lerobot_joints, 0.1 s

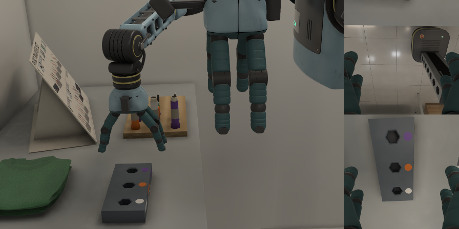R joints 82 24 -99 90 -97 79 70, 469 -57 132, -1 -1 -100, -100 5 1, 112, tips 19 -66 131, 19 66 131, -19 66 131, -19 -66 131. L joints 115 97 -82 132 -70 115 -51, 292 362 377, 0 0 -100, 0 -100 0, 112, tips 19 66 131, 19 -66 131, -19 -66 131, -19 66 131. Torso joints 791. Base. Camera 349 870 560, 3 -93 -37, -100 -2 -4
{"right_j1.pos": 82.1, "right_j2.pos": 23.6, "right_j3.pos": -98.6, "right_j4.pos": 89.7, "right_j5.pos": -97.0, "right_j6.pos": 78.9, "right_j7.pos": 70.0, "right_grip.pos": 100, "right_thumb_x.pos": 18.6, "right_thumb_y.pos": -65.9, "right_thumb_z.pos": 131.1, "right_index_x.pos": 18.6, "right_index_y.pos": 65.8, "right_index_z.pos": 131.2, "right_middle_x.pos": -18.6, "right_middle_y.pos": 65.8, "right_middle_z.pos": 131.2, "right_ring_x.pos": -18.6, "right_ring_y.pos": -65.8, "right_ring_z.pos": 131.2, "left_j1.pos": 114.5, "left_j2.pos": 97.1, "left_j3.pos": -82.5, "left_j4.pos": 132.1, "left_j5.pos": -69.7, "left_j6.pos": 115.2, "left_j7.pos": -50.6, "left_grip.pos": 100, "left_thumb_x.pos": 18.6, "left_thumb_y.pos": 66.1, "left_thumb_z.pos": 131.0, "left_index_x.pos": 18.6, "left_index_y.pos": -66.1, "left_index_z.pos": 131.0, "left_middle_x.pos": -18.6, "left_middle_y.pos": -66.1, "left_middle_z.pos": 131.0, "left_ring_x.pos": -18.6, "left_ring_y.pos": 66.1, "left_ring_z.pos": 131.0, "t1.pos": 790.9, "forward.pos": 0.0, "left.pos": 0.0, "turn_left.pos": 0.0}

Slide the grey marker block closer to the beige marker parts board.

{"right_j1.pos": 81.4, "right_j2.pos": 23.5, "right_j3.pos": -98.7, "right_j4.pos": 90.0, "right_j5.pos": -97.9, "right_j6.pos": 77.9, "right_j7.pos": 68.6, "right_grip.pos": 100, "right_thumb_x.pos": 18.6, "right_thumb_y.pos": -65.8, "right_thumb_z.pos": 131.2, "right_index_x.pos": 18.6, "right_index_y.pos": 65.7, "right_index_z.pos": 131.2, "right_middle_x.pos": -18.6, "right_middle_y.pos": 65.7, "right_middle_z.pos": 131.2, "right_ring_x.pos": -18.6, "right_ring_y.pos": -65.7, "right_ring_z.pos": 131.2, "left_j1.pos": 114.5, "left_j2.pos": 97.0, "left_j3.pos": -82.5, "left_j4.pos": 132.1, "left_j5.pos": -69.7, "left_j6.pos": 115.1, "left_j7.pos": -50.5, "left_grip.pos": 100, "left_thumb_x.pos": 18.6, "left_thumb_y.pos": 66.1, "left_thumb_z.pos": 131.0, "left_index_x.pos": 18.6, "left_index_y.pos": -66.1, "left_index_z.pos": 131.0, "left_middle_x.pos": -18.6, "left_middle_y.pos": -66.1, "left_middle_z.pos": 131.0, "left_ring_x.pos": -18.6, "left_ring_y.pos": 66.1, "left_ring_z.pos": 131.0, "t1.pos": 790.9, "forward.pos": 0.1, "left.pos": 0.1, "turn_left.pos": 0.0}
